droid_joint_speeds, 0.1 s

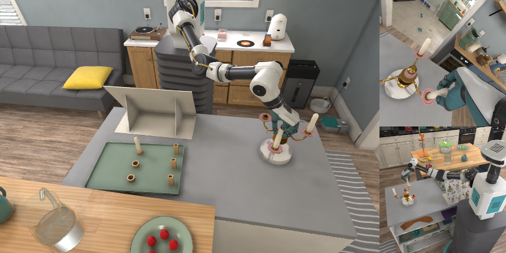R joints 46 47 57 46 -77 -26, 531 -619 226, -2 -4 -100, 100 0 -2, 12, tips 15 30 125, 24 56 126, 6 58 125, -10 43 56, -22 42 51. Torso joints 462. Base. Camera 383 -1268 798, -23 70 -68, 96 28 -3

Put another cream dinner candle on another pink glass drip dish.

[-0.01, -0.01, -0.03, 0.00, 0.04, -0.02, 1.00, 0.000, 0.000, 0.000, 0.000, 0.000, 0.000, 0.000, 0.000, 0.000, 0.000, 0.000, 0.000, 0.000, 0.000, 0.000, 0.000, 0.000, 0.000, 0.00]
